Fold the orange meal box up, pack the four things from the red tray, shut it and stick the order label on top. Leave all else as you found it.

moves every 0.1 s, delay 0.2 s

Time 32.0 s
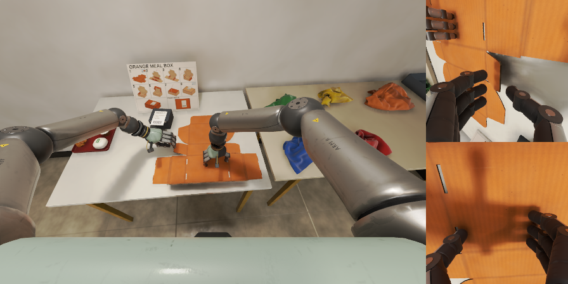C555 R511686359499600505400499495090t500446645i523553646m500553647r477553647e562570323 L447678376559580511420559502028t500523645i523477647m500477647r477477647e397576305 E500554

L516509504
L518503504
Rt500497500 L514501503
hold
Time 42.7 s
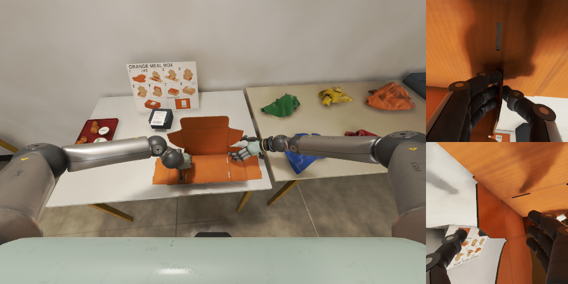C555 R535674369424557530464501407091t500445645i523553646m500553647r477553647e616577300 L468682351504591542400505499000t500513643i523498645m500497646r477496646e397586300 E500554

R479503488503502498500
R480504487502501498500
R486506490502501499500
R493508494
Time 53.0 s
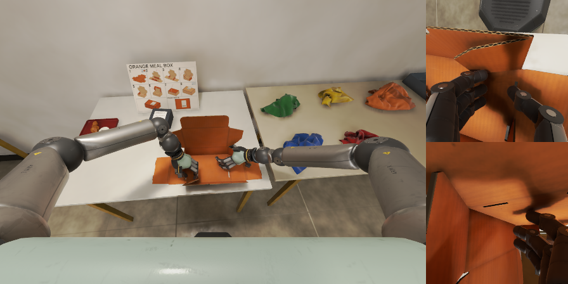C555 R520682363426557536461508408060t500455645i523550646m500532647r477533647e610584302 L476683335525595483403524490029t500525645i523477647m500477647r477477647e405587305 E500554

hold
hold
L499500500
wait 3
Li500501500
L498499500501500500500
L488497501503500500500
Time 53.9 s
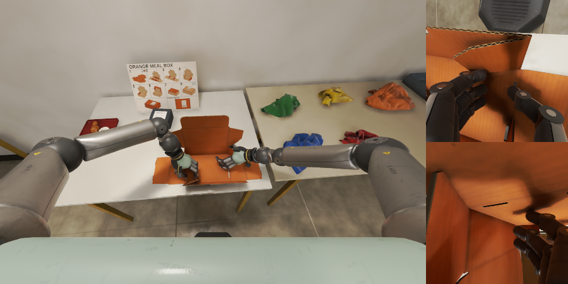C555 R520682363426557536461508408060t500455645i523550646m500532647r477533647e610584302 L476683335525595483403524491029t500525645i523476647m500477647r477477647e405586305 E500554

L475495501506500500500
R501510497 L458491501509499497500
L446487500510499493500
L439485502509500489500e447478456
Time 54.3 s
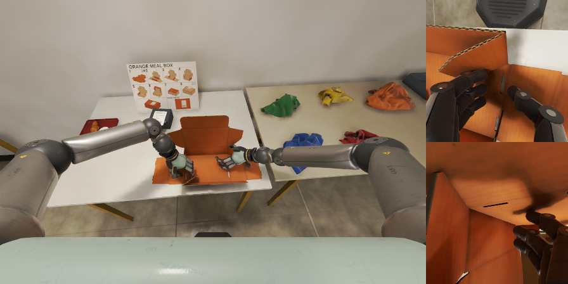C555 R519682363426557536461507408060t500455645i523550646m500532647r477533647e610584302 L468682336526596490403525492029t500524645i523477647m500477647r477477647e399585302 E500554

L438485506507500485500e456477457
L439488512504500482500e469482465
Rt500502500i500494501m500499499r500499499 L445493515502500482500e484491479
R502510498 L460503513501500486500e496499493
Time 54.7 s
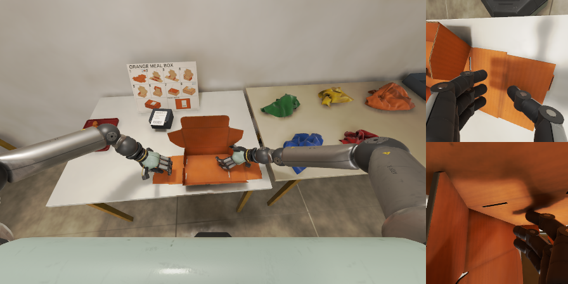C555 R520682363426557536461508408060t500455645i523549645m500532647r477533647e611584302 L440675339546589501411546495029t500524645i523477647m500477647r477477647e375575281 E500554

Rt500508500i500490501m500494499r500494499 L475513508501499491500
L488519503
Rt500510500i500488501m500494500r500494500 L495521499500500499500
Rt500510499i500486501m500495500r500495500 L500513499
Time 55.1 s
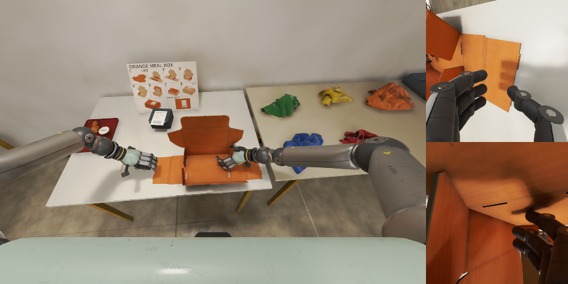C555 R520682363426557536461507408055t500457645i523549645m500529646r477530646e611584302 L427677343559581503419559495029t500524645i523477647m500477647r477477647e374575279 E500554

Rt500511499i500485501m500495500r500495500
hold
hold
Rt500507500
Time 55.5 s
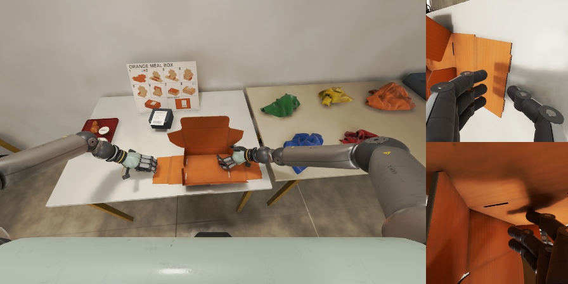C555 R520682363426557536461507408044t500461644i523550646m500522646r477523646e610584302 L427682343559581503420559495029t500524645i523477647m500477647r477477647e375578280 E500554

Rt500505500i500486501m500502500r500501500
Rt500503500i500487501m500503500r500503500
Rt500501500 L501499500
Ri500488501m500502501
Rt500503500i500487501m500501500
Rt500507500i500486501m500499500r500499500
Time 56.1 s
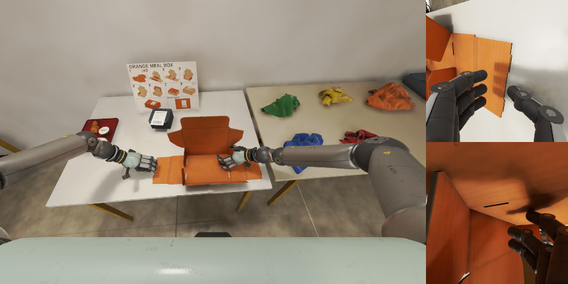C555 R520682363426557535461507408046t500460645i523550646m500524646r477524646e610584302 L427682343559581503419559495029t500524645i523477647m500477647r477477647e375578280 E500554

Rt500510499i500485500m500497499r500497499
Rt500511499 L501500501
Rt500510499r500498500 L501499503500501501500
Rt500507499 L500499504501502501500
Rt500505500i500487501m500501501r500501501 L500501503
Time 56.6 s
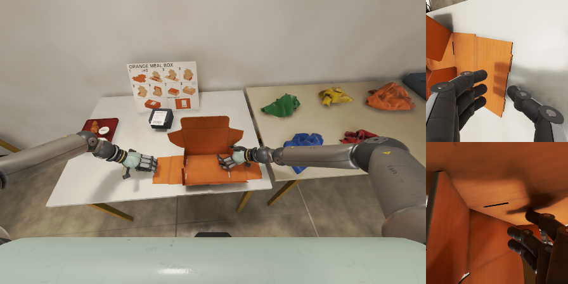C555 R520682364426557536461507408043t500461644i523549645m500522645r477523645e611584302 L427682343559581502419559496029t500524645i523477647m500477647r477477647e376578281 E500554

Rt500503500m500502501r500502501 L500503501
Rt500501501i500488501m500503501r500503501 L500503500
R501511496t500501500i500489501 L501503500
Rt500501500r500502500 L501503499
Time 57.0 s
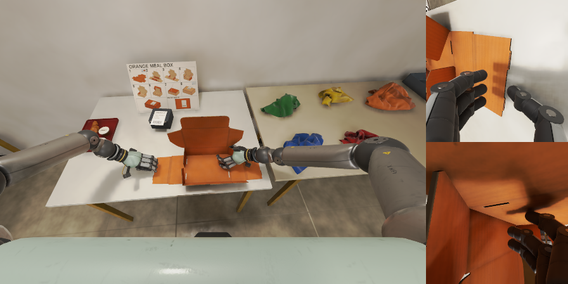C555 R520682363426557536461507408045t500461645i523549646m500524646r477524646e610584302 L427683344558581502419558497029t500524645i523477647m500477647r477477647e376578282 E500554

Rt500503500 L500503499
Rt500506500i500488501m500499500r500499500 L500503500
Rt500508499i500487501m500498499r500498499 L500504500t500501500
Rt500509499r500497499 L501499500
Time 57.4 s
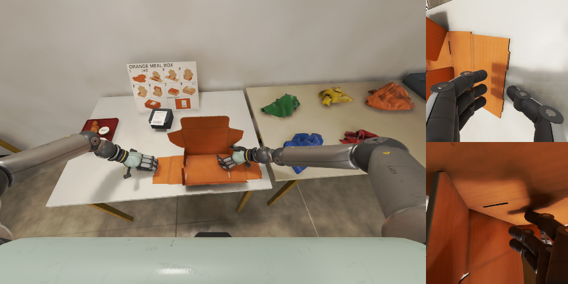C555 R520682364426557536461507408048t500459645i523548645m500525646r477526646e610584302 L427684345558581502419558497028t500523645i523477647m500477647r477477647e377579283 E500554

Rm500498499 Lt500504501
hold
Lt500501501
hold
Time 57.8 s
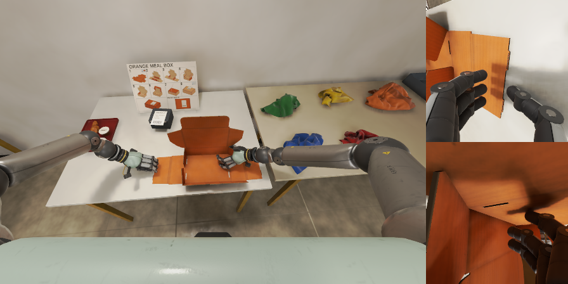C555 R520682364426557535461507408044t500461644i523549646m500523645r477523645e610584302 L427684345558581502419558497029t500524645i523477647m500477647r477477647e377579282 E500554

hold
Rt500504500i500488501m500501501r500501501 Lt500502500
Rt500503500 L503500500
Rr500502500 L505500500499500499500
Rt500502500i500489501m500501500 L506500500t500502500
Rm500501500 L506500500
Rr500501500 L506500500
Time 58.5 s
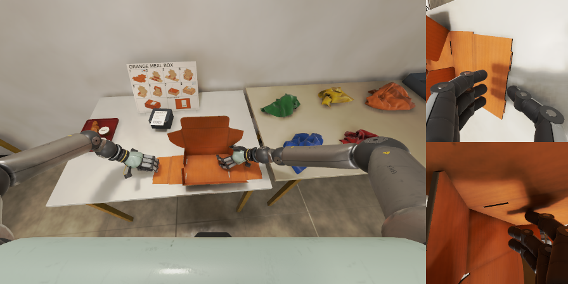C555 R520682364426557535461507408046t500460644i523548646m500524646r477524646e610584302 L428684345559581502419559497029t500524645i523477647m500477647r477477647e377579283 E500554

Rt500504500i500489501 L506500500
Rt500506500i500488501m500499500r500499500 L506500500
Rt500507500 L506500500
L506500500
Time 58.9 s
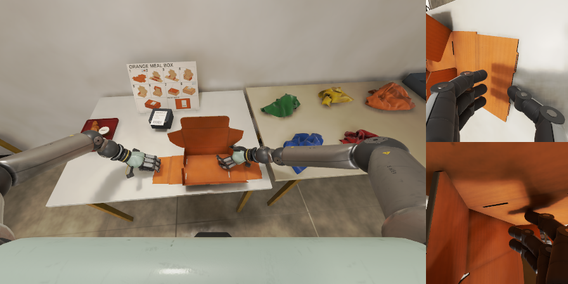C555 R520682364426557535461507408047t500459644i523548645m500525646r477525646e610584302 L430684345559581502419559497030t500525645i523477647m500477647r477477647e378580283 E500554

Rt500506500 L507500500
Rt500505500 L500500500t500500501
L498501499
hold
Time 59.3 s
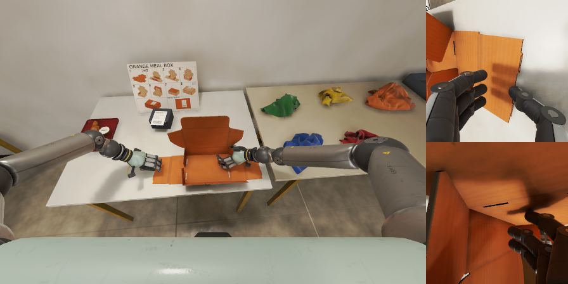C555 R520682364426557535461507408046t500460645i523548645m500524646r477524646e610584302 L432683345559581502419559497032t500527645i523477647m500477647r477477647e378580283 E500554

hold
Lt500500501
Lt500500501
L503501500t500500501
Rt500504500i500489501m500501500r500501500 L507501500t500500499
Rt500503500 L509500500
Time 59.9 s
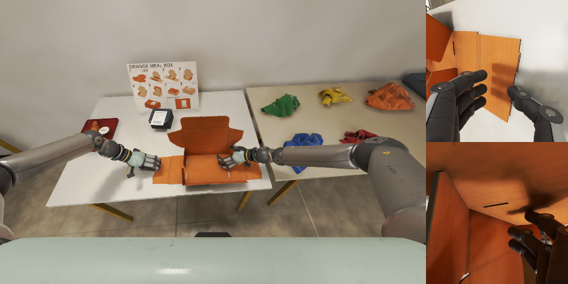C555 R520682364426557535461507408046t500460645i523548645m500524646r477524646e610584302 L431684345559581502419559497029t500524646i523477647m500477647r477477647e378580283 E500554

L509499500
Rt500504500 L508496500
Rt500506500i500488501m500499500r500499500 L507493499t500497500
L506490499t500495500
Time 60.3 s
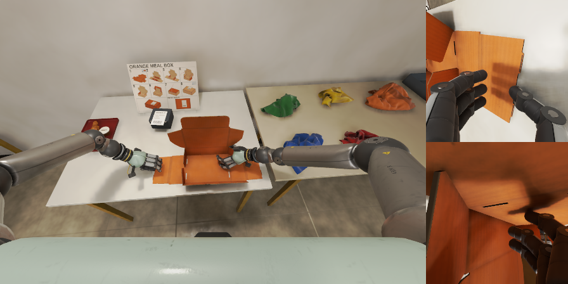C555 R520682364426557535461507408047t500459645i523548645m500524646r477525646e611584302 L432683345558581502419558496034t500529645i523477647m500477647r477477647e378579283 E500554

L506488500t500493499
R502510497 L507487500t500491499
L509485500t500489499
Rt500504500m500501500r500501500 L511485500t500488498
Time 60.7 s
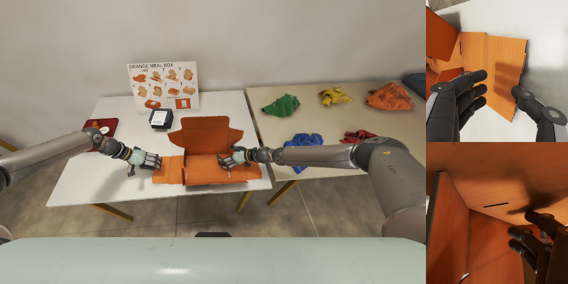C555 R520682363426557535461507408046t500460645i523548645m500524646r477524646e611584302 L433679345558581502419558496036t500531646i523477647m500477647r477477647e377578282 E500554

Ri500488501 L513486500t500487498
Ri500489501 L514487500t500487497
L516489500t500487497
Ri500488501 L517490500t500487497
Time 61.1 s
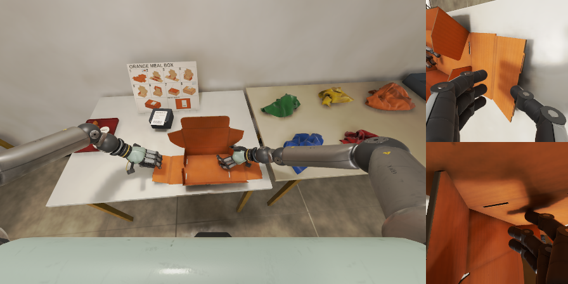C555 R520682364426557535461507408047t500460645i523548645m500524646r477525646e611584302 L435673345558582502418558496034t500529646i523477647m500477647r477477647e375576281 E500554

Rt500505500r500499500 L518491500t500488497
Rm500499500 L516495500
L511499500
Lt500499501
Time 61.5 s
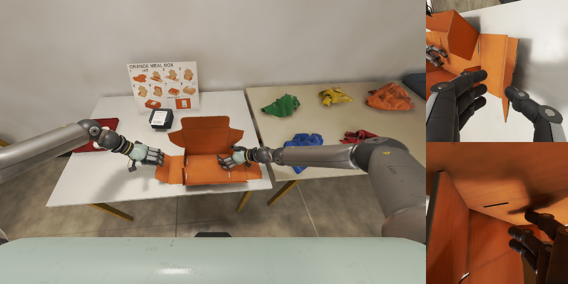C555 R520682364426557535461507408047t500460645i523548646m500524646r477524646e611584302 L440668345558582502419558497022t500517642i523477647m500477647r477477647e375574282 E500554

R502511497 Lt500503502
Lt500506503
Lt500508503
L497502500500500498500t500510504m500499500
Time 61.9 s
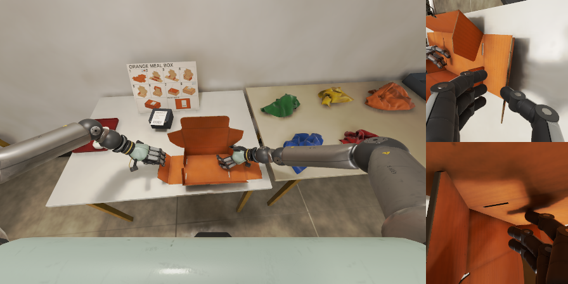C555 R520682364426557535461507408046t500460645i523548646m500524646r477524646e610584302 L440668345559581502419559497019t500514642i523477647m500477647r477477647e375574282 E500554

L487504500501500496500t500516504i500496500m500495500r500496500
Rt500504500i500489501m500501500r500501501 L475506500501500494500t500520503i500492500m500492500r500492500
Rt500503500 L466509500501501492500t500519501i500489500m500490500r500489500
Rr500501500 L469515499501500492500t500513499i500488499m500489499r500488499
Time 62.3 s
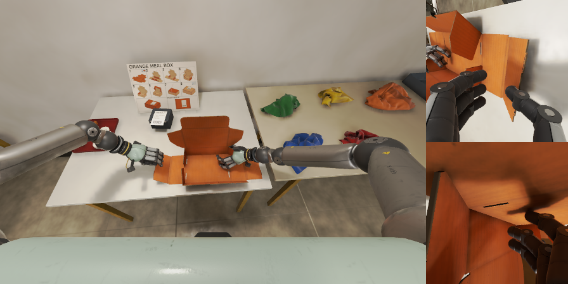C555 R520682364426557535461507408046t500460645i523549646m500524646r477524646e610584302 L434669345563578502422563497036t500527646i523474647m500474647r477474647e374575280 E500554

L485525499501500493500t500510499i500488500m500488500r500488500
L501526500500500495500t500509499i500488500m500488500r500488500
Rt500505500i500488501 L514516501500500497500t500508500m500491500
Rm500499500r500499500 L522506501
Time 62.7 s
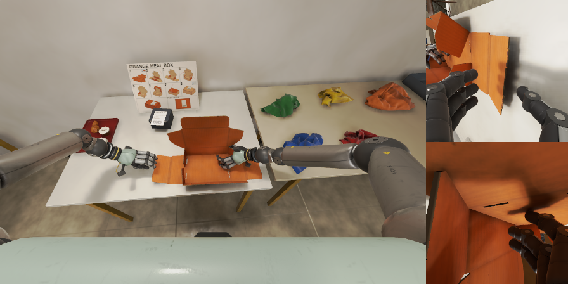C555 R520682364426557535461507408047t500460645i523548645m500524646r477525646e611584302 L427678345571571502429571498063t500541645i523460647m500461647r477460647e377580282 E500554

L526499500t500503500
L527494499500500502500t500504500
L524486499500500504500m500499500
L520478497500500505500
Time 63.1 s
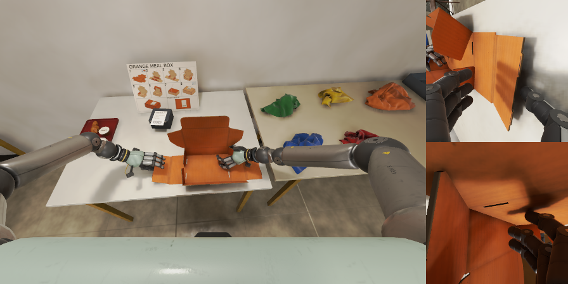C555 R520682364426557535461507408046t500460645i523548646m500524646r477524646e610584302 L437679345571571502429571498072t500546645i523455647m500456647r477455647e378582282 E500554

L517472495500500506500e491485497
Rt500504500m500501500r500501500 L517470492502503506500e491483497
L517473488507508504500
Ri500488501 L519476483512514502500t500499500
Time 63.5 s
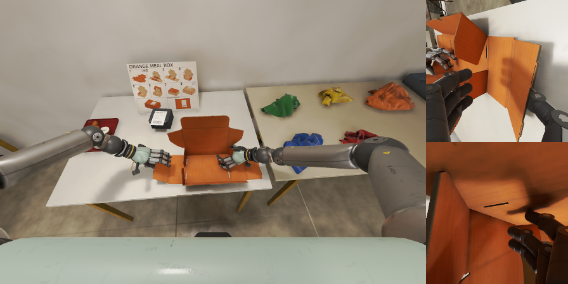C555 R520682364426557535461507408046t500460645i523549646m500524646r477524646e610584302 L444670344565576503424565499075t500548645i523455647m500455647r477455647e375578280 E500554

L519477480515518500500
Rt500505500 L519481479517521500500t500497500
Ri500487501m500499500r500499500 L520486478519525503500
Rt500506499 L522491477521527506500
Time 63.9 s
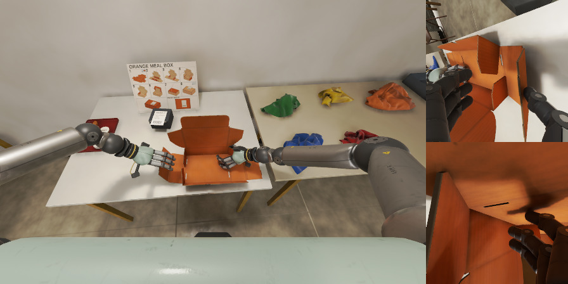C555 R520682364426557535462507408047t500460645i523549646m500524646r477525646e610584302 L451660336563577503425560527076t500549645i523455647m500455647r477455647e371572276 E500554

Rt500508499i500485501m500497500r500497500 L522493478522528508500
Rt500507499i500486501 L521497480522527510500t500496500
Rt500505500m500499500r500499500 L519501484521526513500
Rt500503500i500487501m500501500r500501500 L516505487520525516500
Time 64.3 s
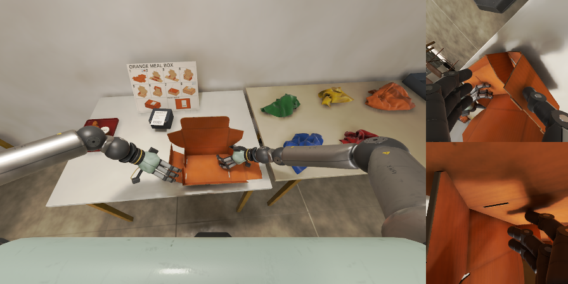C555 R520682364426557535462507408044t500461645i523549646m500523646r477523646e610584302 L460656327557582504441538571076t500548645i523455647m500455647r477455647e369570274 E500554

Rt500502500i500488501m500502500 L514508490520524518500e514505522
Rt500501500m500502500r500502500 L515511492520523521500
Rt500501500i500489501m500502500 L516514495520520523500
Rt500502500i500488501m500501500 L518517497521515524500
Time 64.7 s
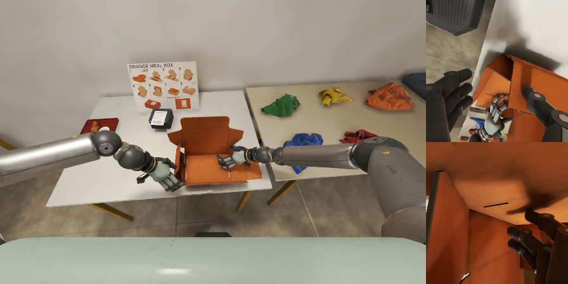C555 R520682364426557535462507408045t500460645i523549646m500523646r477524646e610584302 L466659322538591513468499595074t500547645i523455647m500455647r477455647e373571280 E500554

Rt500505500i500487501m500499500r500499500 L519520498521509524500
Rt500508500i500486501m500498500r500498500 L518521499520503521500
L515522500518498516500
L510517501512496510500
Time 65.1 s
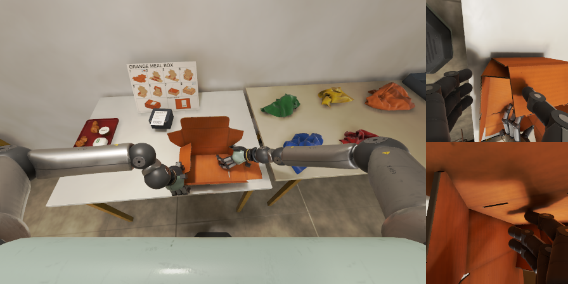C555 R520682364426557535462507408046t500460645i523548646m500523646r477524646e610584302 L473667322508591541496459591074t500547645i523455647m500455647r477455647e394585299 E500554

Rt500505500i500487501 L504510500505497504500t500497500
Rt500503500m500501500r500501500 L500506500501499501500t500496500
R501511496t500502499i500488500m500502500r500502500
Rt500501500i500488501
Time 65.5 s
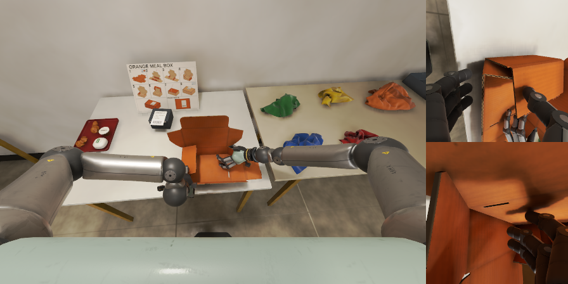C555 R519682364426557535462507408044t500461645i523549646m500522646r477523646e609584302 L476670322500585553497447585075t500548645i523455647m500455647r477455647e406593303 E500554

Lt500495500
Rt500505500i500488501m500499500r500499500
Rt500509499i500486501m500498500r500498500 L498504501t500498501i500503500m500503500r500503500e503496503
Rt500511499m500497500r500497500 L499503502t500499501i500506500m500506500r500506500e504493507
Rt500510499 L499503504i500510500m500510500r500510500e504491507
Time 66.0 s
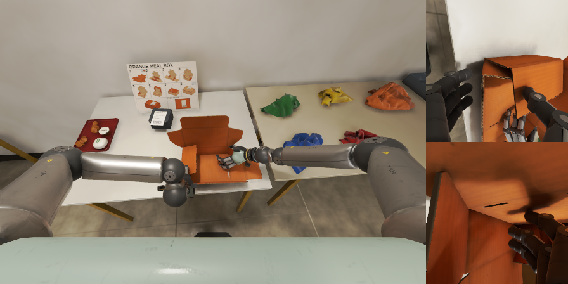C555 R519682364426557535462507408048t500459645i523548646m500524646r477524646e610584302 L476670322500585553498447585075t500547644i523455647m500455647r477455647e406592303 E500554

Rt500507500r500499500 L499502505i500511500m500511500r500511500e503491506
Rt500504500i500487501m500501500r500501500 L499502506i500512500m500512500r500512500e502491505
Rt500502500i500488501m500502500r500502500 L500501506i500512500m500512500r500512500e501494504
Rt500501500m500503500r500503500 L500500507t500497500i500500499m500500499r500499499e501495502
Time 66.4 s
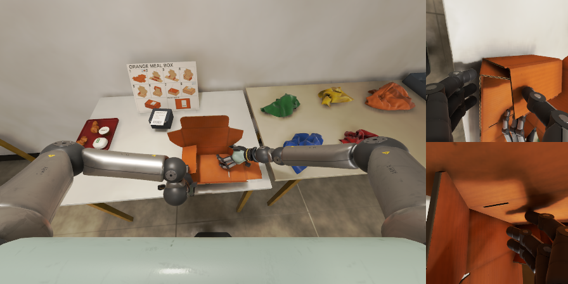C555 R520682364426557535462507408043t500461645i523549646m500521646r477522646e610584303 L476670323500585553498447585065t500546645i523464647m500463647r477464647e407590305 E500554

Rt500501500i500489501 L500500505t500493499m500498499r500498499
Rt500502500 L500500505
Rt500505500i500488501m500499500r500499500 L499500505t500493500i500502500m500502500r500502500
Rt500509499i500486501m500497500r500498500 L500500505i500504500
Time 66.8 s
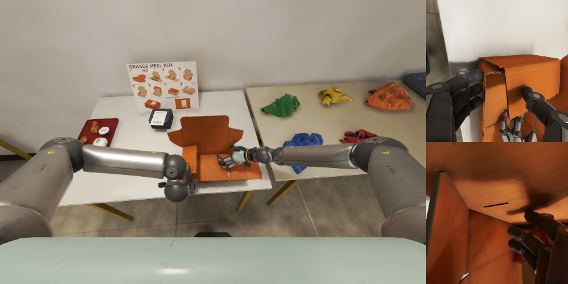C555 R520682364426557535462507408047t500459645i523548646m500524646r477524646e610584302 L476669326500585553498447585057t500543644i523468646m500468646r477468646e407588306 E500554

Rt500510499r500497500 L500500505m500505500r500504500
Rt500509499 L500500506t500496500i500505500m500505500r500504500
Rt500506500m500500499r500499500 L500499506t500496500i500505500m500505500r500504500
Rt500504500i500487501m500502500r500501500 L500499505i500505500m500505499r500504500
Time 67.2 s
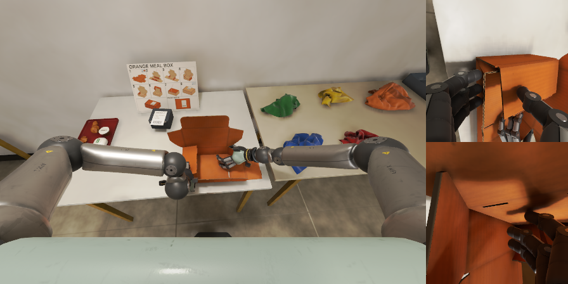C555 R520682364426557535462507408044t500460645i523548646m500522646r477523646e610584302 L477669327500585552498448585051t500538644i523470646m500470646r477470646e407587307 E500554

Rt500502500i500488501r500502500 Lt500497500i500504500m500505499r500504500
Rt500501500i500489501m500503501r500503501 Lt500497500i500504499m500505499
Lt500496500i500504500r500503500
Rt500503500i500488501m500501500r500501500 Lr500503500
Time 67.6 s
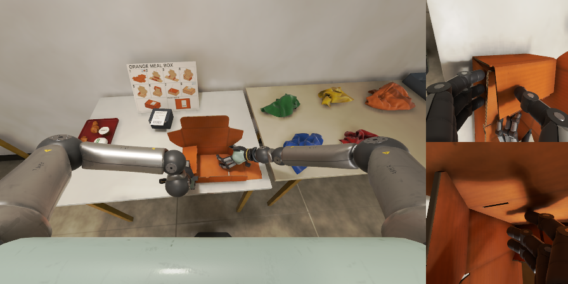C555 R520682364426557535462507408045t500460645i523548646m500523646r477523646e610584302 L477668329499585552498448585042t500535644i523474647m500475646r477475646e407586307 E500554

Rt500505500m500499500r500499500 Lt500496500i500503500m500503500
Rt500507499i500487500r500498499 Lt500496500i500503500m500503500r500503500
Rm500498499 Lt500496500m500503500
Lt500496500i500503500m500503500r500503500
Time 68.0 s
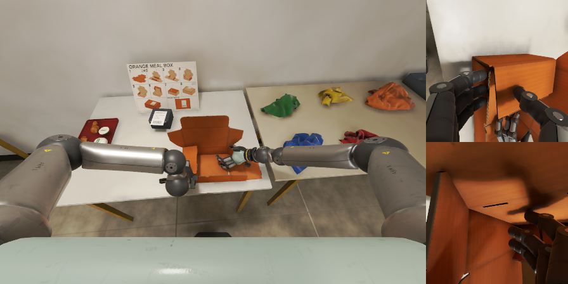C555 R519682364426557535462507408048t500459645i523548646m500524646r477524646e610584302 L477668329499585552497448585038t500533644i523476647m500477646r477477646e407586307 E500554

Ri500487501 Lt500495499i500503499r500503499
Rt500504500i500488501m500501500r500501500 L500502500i500503499m500503499
Rt500503500 L501507499498500500500i500503499
Rt500502500m500502501 L501512499496500500500m500503500r500502500
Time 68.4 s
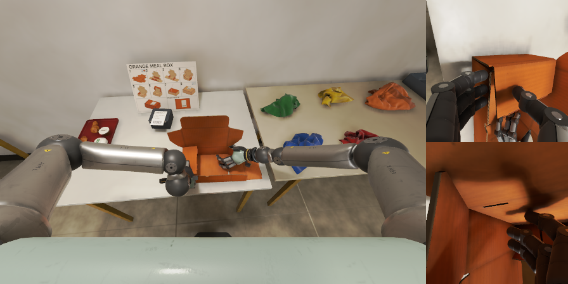C555 R519682364426557535462507408044t500460644i523548645m500522645r477523646e610584302 L477668329499585552497448585036t500532645i523478647m500479646r477478647e407586307 E500554

Rt500503500 L501515499494499501500
Rt500504500 L500516500492499503500m500501500
Rt500506500i500487501m500499500 L498515501491500504500t500495500i500502500m500501500r500501500
Rr500499500 L497513502491502504500r500502500
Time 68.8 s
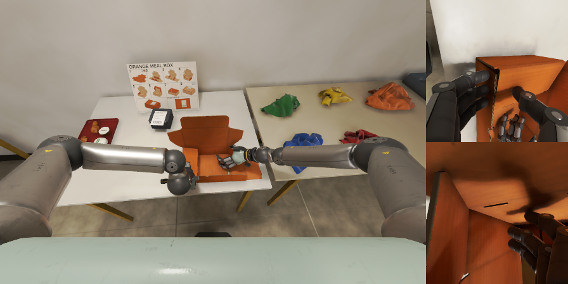C555 R520682364426557535462507408047t500459645i523548645m500524646r477524646e610584302 L477673329498588547497453588033t500531644i523480646m500481646r477480646e409587307 E500554

L497508501494501502500t500496500
L497505501497500501500i500502500m500501500
Lt500496500m500502500
Rt500505500i500487501r500501500
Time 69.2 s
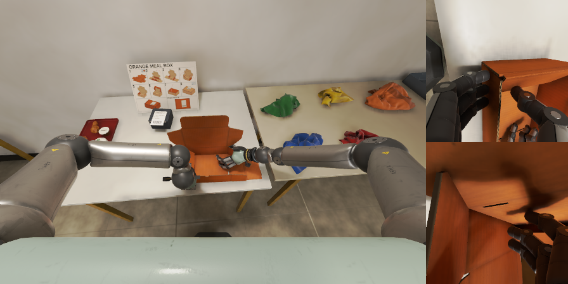C555 R519682364426557535462507408046t500460645i523548645m500523646r477523646e609584302 L477677329494592538500461592031t500530644i523481646m500481646r477482646e410587308 E500554

Rt500504500i500488501 L497502500500501500500
L493504499501509503500t500498499i500498500m500498500r500498500
L488506498501518506500t500501500i500493501m500493501r500492501
L484507498502526509500t500502500i500490500m500489500r500489500
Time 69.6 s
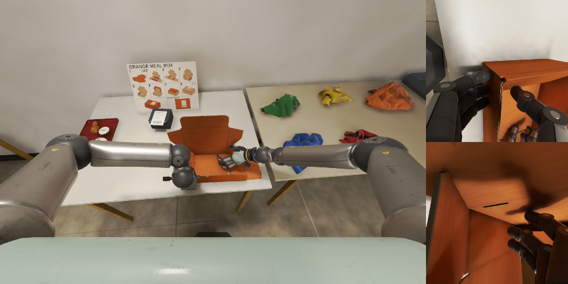C555 R519682364426557535462507408046t500459645i523548646m500523646r477524646e609584302 L476677329495592539503462592030t500529645i523481646m500482646r477482646e409587308 E500554

Rt500505500 L483507498504531510500i500491500m500490500r500490500e478481497
Ri500487501 L484505500506533512500t500501500
L486503502507532514500i500497500
L487503504508531514500
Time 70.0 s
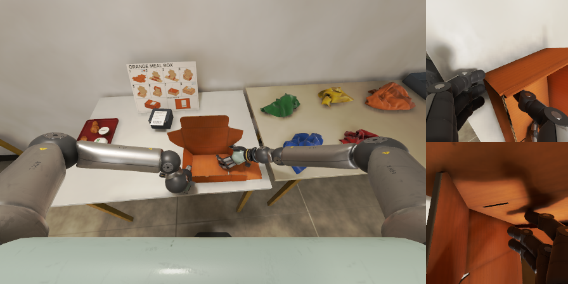C555 R519682364426557535461507408046t500459645i523548646m500523646r477524646e610584302 L472679328499590543537460584041t500532645i523473646m500473646r477473646e403582307 E500554

L487502506508531514500t500497500e494474506
L488501510509532514500t500496500e494478503
L489501513509530514500t500495500e496483503
L491500514508526512500t500494500e498488502
